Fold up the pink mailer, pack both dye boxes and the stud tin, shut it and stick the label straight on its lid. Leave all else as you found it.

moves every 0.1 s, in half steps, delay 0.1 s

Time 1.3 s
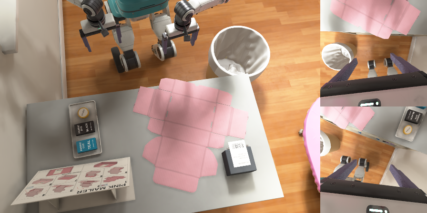C570 R445775419500600500406500466128e379702456 L529788426500600500406500466128e586737472

hold
R500496500 L500496500
R500488500e500486500 L500488500e500486500
R500474500e500472500 L500474500e500474500
R500462500e500462500 L500462500e500464500
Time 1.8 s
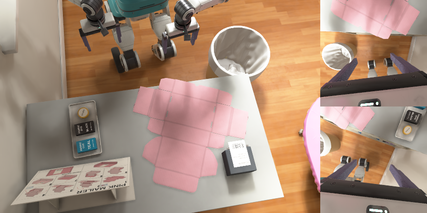C570 R445772419500600500406500466128e379701456 L529786426500600500406500466128e586736472

R500454500e500460500 L500454500e500458500
R500448500e500456503 L500448500e499454501
R500454500e501458501 L500454500e500456500
R500460500e500460500 L500460500e500460500
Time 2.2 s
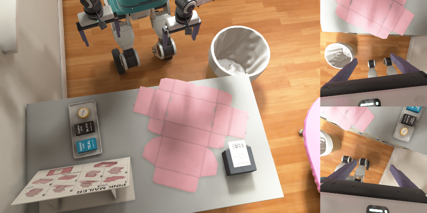C570 R445762419500600500406500466128e379692456 L529775426500600500406500466128e585727472

R500462500e500460500 L500462500e500460500
R500460500e500460500 L500460500e500460500
R500460500e500460500 L500460500e500460500
R500460500e500460500 L500460500e500460500
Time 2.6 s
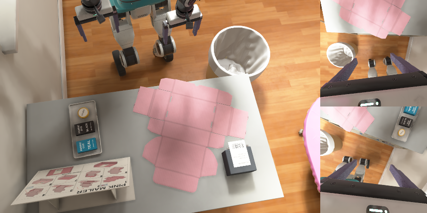C570 R445753419500600500406500466128e379683457 L529767426500600500406500466128e585718472

R500462500e500460500 L500462500e500460500
R500462500e500460500 L500462500e500460500
R500462500e500460500 L500462500e500462500
R500462500e500462500 L500462500e500462500
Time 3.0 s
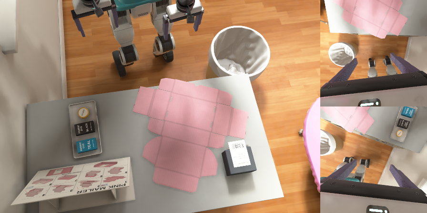C570 R445744419500600500406500466128e379674457 L528758426500600500406500466128e585709472

R500462500e500462500 L500464500e500462500
R500466500e499464499 L500466500e501464501
R500478500e499466496 L500476500e503470500
R500490500 L500490500
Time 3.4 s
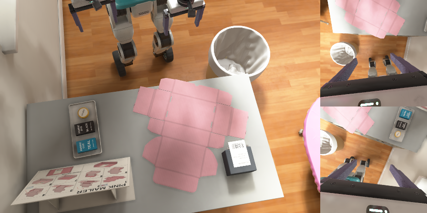C570 R445736419500600500406500466128e379665456 L528750426500600500406500466128e585700472

R500498500
hold
hold
L500498500
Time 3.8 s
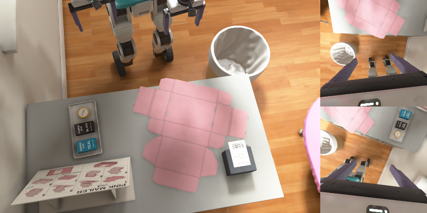C570 R445736419500600500406500466128e379663456 L528750426500600500406500466128e586699472

R500500500500502500472 L500500500501500501472
R496518496506520489500 L500518503509490513500
R489542491516544475500 L497540505520476528500
R488564489525564465500 L494556508527464540500
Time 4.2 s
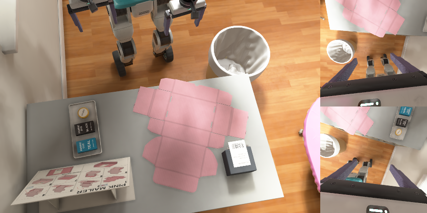C570 R444739419506600503403507477128e377665456 L528752427492600505408495461124e587700472

R492578494534578460500 L494562508533456546500
R503582503542582463500 L498560507534452547500
R511582509546578465500 L501554504534450547500
R519566512543564470500 L503542500529456539500
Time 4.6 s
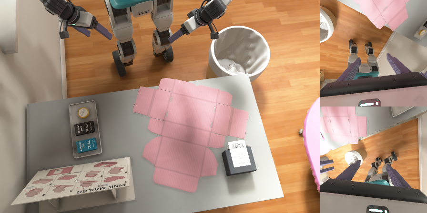C570 R443756418541590517414532540100e362687457 L527765428455587519432480430100e595716478

R523546514537548478500 L504530499522466528500
R523536514532538482500e485626516 L504522499518470524500
R529536514534538481500e494644524 L507524496518470524500
R546536518548548473500e502624536 L510526494524460530500
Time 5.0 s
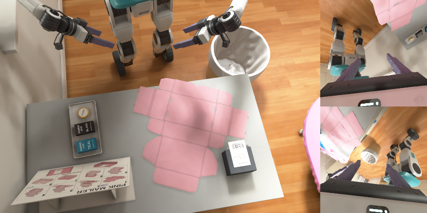C570 R449766421564574521442528576100e355715462 L529772428431570518459482411100e600728486

R567532524564556467500e507602542 L518528490530446537500
R586516522573556462500e512582535 L525524486533440540500
R598496517577550461500e520576525 L530516479534440542500
R600474507580542458500e530582516 L534504472536438540500
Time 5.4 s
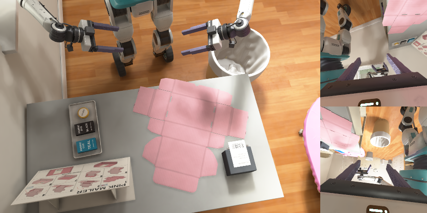C570 R465772426588543520482492598100e356738469 L533778425411546498501499400100e605738498

R605454498582536457500 L540494467534438539500
R604438488585530457500 L545482466533440540500
R601426478585522457500 L551474461533440543500e516504566
R593422463587516460500 L555466457535440546500
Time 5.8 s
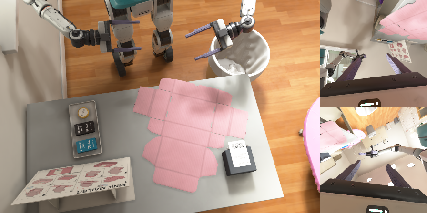C570 R488761425599501510493436577100e365757471 L542776418409522464542532415100e608744513

R586424453590512466500 L559462455537442548500
R581434441592510472500 L564458454537442550500
R578452428594510476500 L568460453539442553500
R573478417596510485500 L569468455541446555500
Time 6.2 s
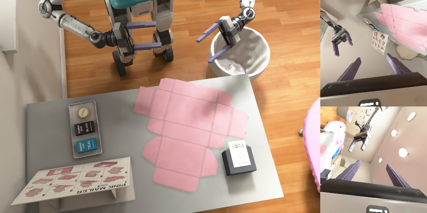C570 R507746414597475492477405519100e380769464 L556767408429506430553571453100e611743526

R568502411597512492500 L571476456542446556500
R560528404595516499500 L575490461543448558500
R553552403593520506500 L576508465543450558500
R540574403592526510500 L576524468545450557500
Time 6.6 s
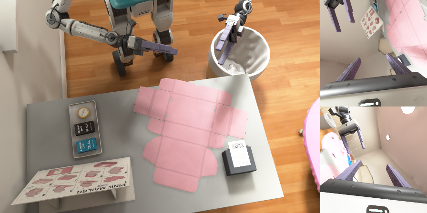C570 R522748395593485467470417453100e390768450 L572764399459509409524597499100e612741532

R528590408590532511500 L574538475545450557500
R516600419589536512500 L572554482546450555500
R510604433587542514500 L570566486548452554500
R506606452584546514500 L570576491548452551500
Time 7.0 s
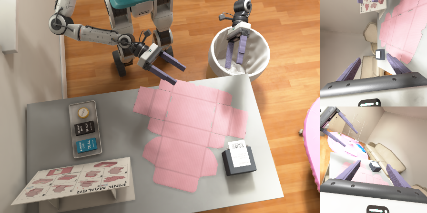C570 R528768376582522447457462418100e399758434 L588773393487531406475591533100e613738530

R503604473581550513500 L565582498548450551500e494506463
R500598497580556512500 L558584505549450550500e490510455
R500592521577560512500 L549586510551450548500
R501586550571564514500 L536578514550452547500
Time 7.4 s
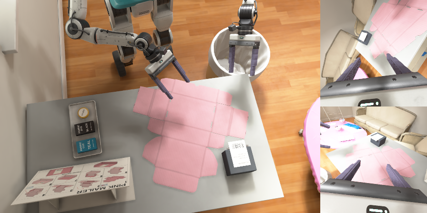C570 R530791373556563446427507432100e417759430 L602791393502562422430556543100e612738521

R504576574568564517500 L523570520548452545500
R503560599565564520500 L510558523548454543500
R503546618560562522500e602490519 L497544524547460541500
R501530616548552524500e585484518 L486526520540466534500
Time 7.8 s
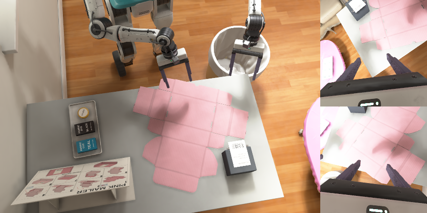C570 R531806391524591467403519483100e442762433 L606806397498587450404513526100e608740508

R497516599537540523500 L483514517531474526500
R496506559520522514500 L491506511518486514500
R499502517507506505500
hold
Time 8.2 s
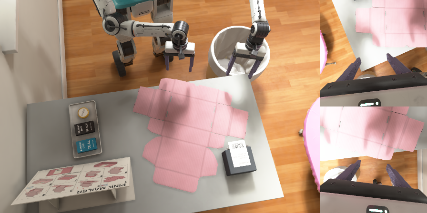C570 R531809409505599485401507510100e456760438 L603809401489594467401493511100e604739498

L500500500
R500500500 L500500500500500500500
hold
B502500495
B509500481
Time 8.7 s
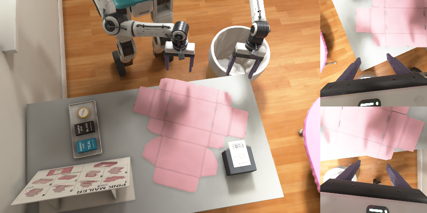C570 R531809408505599485401507510100e456759438 L603809401490594467401493511100e604739498

B516499464
R499502496 L498502494 B521499455
R497502497500502500500 B520499457
B513500470
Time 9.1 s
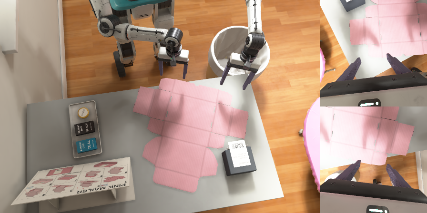C570 R521809398504599485402507520100e450759434 L593809383486594468402493520100e602739480

R500498503500500500500
R503496503 L504498504
R503498503
hold
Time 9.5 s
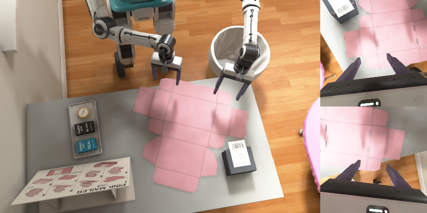C570 R515809393503599485404507525100e446760433 L586809374485594469403493525100e601739470

hold
hold
hold
R501524499 L499524501
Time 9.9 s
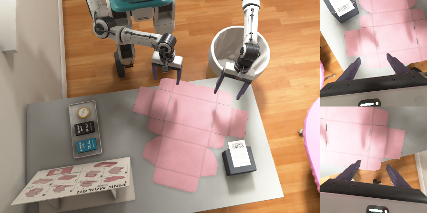C570 R516809393503599485403507525100e446760433 L587809375485594469403493525100e601739471

R506548498 L500548503
R507558499500498500500 L500558503500498500500
R506554498 L499554501
R503542500 L499542501
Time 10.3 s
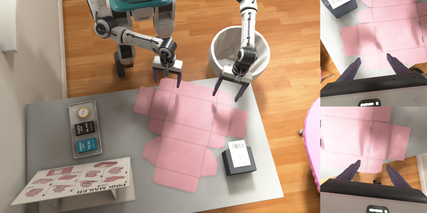C570 R517819393503599485403507524100e447762435 L586819375485594469403493524100e599743470

R500530500 L500530500
R500526500 L501526501
R503524500 L499524501
R511514498 L489516502507500499500
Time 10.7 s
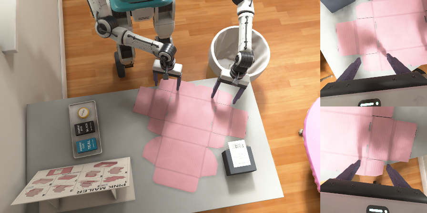C570 R517827393503599485403507524100e448763437 L586826375485594468403493524100e597746470

R510504496500498500500 L477506507513500497500
R475500498500490500500 L452502524510492496500
R438500499499482499500 L429500544504482499500
R422498502500478497500 L413500553501480501500
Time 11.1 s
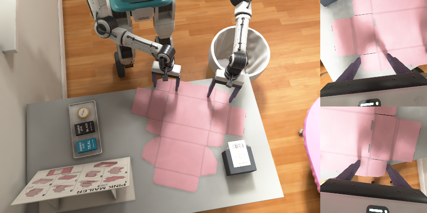C570 R513828392503599485402506519101e447764437 L580828379490596474402494519101e595747468

R421496501500478497500e407514494 L409500554501480504500e517506528
R423498501500478497500 L410500553501478504500
R423498501500478497500 L410500553501478504500
R423498501500478497500 L406500551500480506500
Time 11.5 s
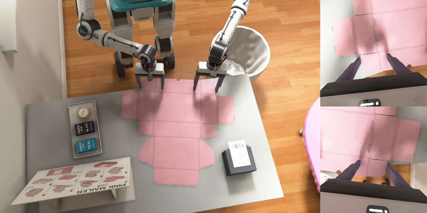C570 R495828392506599485400506503101e427768436 L563827390495596472400495502101e599748475

R424498498501478499500 L405500550501480504500
R426498498501478499500 L405500550501480504500
R432498499500480497500 L412500546500480503500
R452498500500486497500 L451500530498488504500
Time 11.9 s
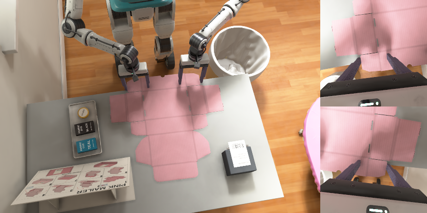C570 R477828392508599487401506487101e409768438 L544827401499596472401495486101e596753475

R473494497 L491496514
R485480498 L511480504
R488462495501498501460 L508466503500504500460
R477444477501480501460 L499470511487522488460
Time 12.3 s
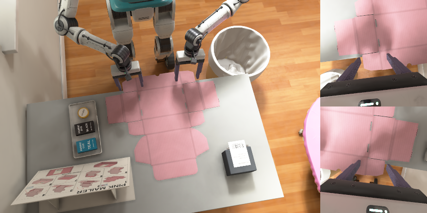C570 R471825391509599487402507482100e401766439 L542824404498596471402493483100e596755476

R469436458501460499460 L493482522472542477460
R465434448500456497500 L490490528466552474460e529490536
R468438443500464494460 L488490526466554474474
R476446431501482489460 L490490525468554473500
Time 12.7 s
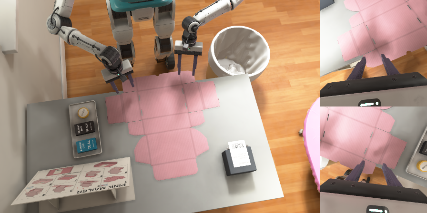C570 R464811382514599490410508457060e397758434 L541820408501588452402510515060e601752481

R486456421503500482460 L488490526468554473500
R495464416503514476460e508474479 L489490523465552472500
R500468412502524475460 L489492523463552474500
R501470411502530472460 L486496520462550472500
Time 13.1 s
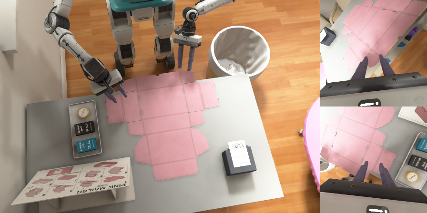C570 R462801364528596492412523459032e397751429 L538818414494572431420538546044e607751491

R503472409502530472478 L485500516459546469500
R501474408503530473500 L484506512455542468500e499512533
R501476416503528473500 L483514507451538469500e493522525
R502486451501518483500 L480520504449536470500e483534520
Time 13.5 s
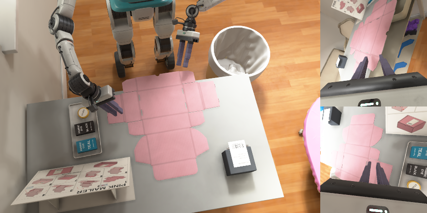C570 R462795344546588487412543480010e404746424 L535819418482550415451570552044e609751501

R501496483 L476522503447534470500e477540510
R500498497499502501500 L476522503447532470500e470540497
L476522500447532470500e465538485
L476522500445532468500e462538475
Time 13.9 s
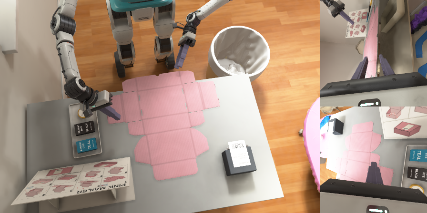C570 R462793340549586484413547485000e407744422 L530825419468520407481594527044e604760503

L476522503449530470500
L486512502470520481500
hold
L500500500
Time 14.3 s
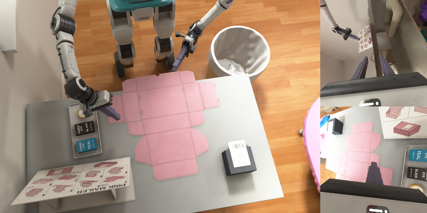C570 R462794340549586484413547485000e407744422 L526828419453500412500600500044e596767498

hold
L499500496
L490500477500494500500
L477500456500488500500
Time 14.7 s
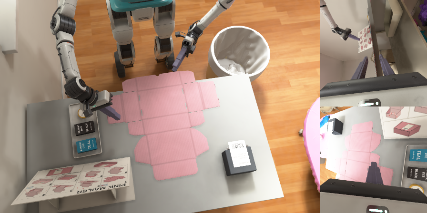C570 R462794340549586484413547485000e407744422 L526829418454500411500600500044e596767498

L472500450500484500500
L472500450500484500500
L473500452500484500500
L474500453500486500500
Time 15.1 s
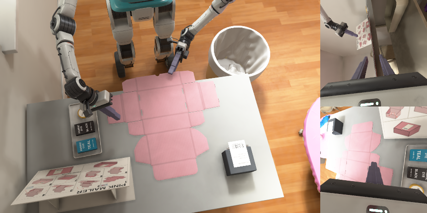C570 R462794340549586484413547485000e407744422 L519828407464500407500600500044e589772495

L485500471501492499500
hold
hold
L500500500500500500460
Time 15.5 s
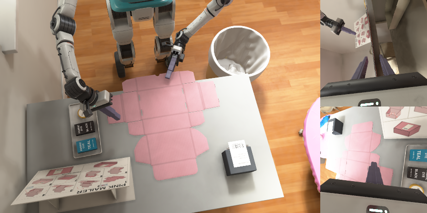C570 R462794340549586484413547485000e407744422 L517828402469500405500600500044e584775493

L500500500500500500460
L500500500500500500460
L500500500500500500462
hold
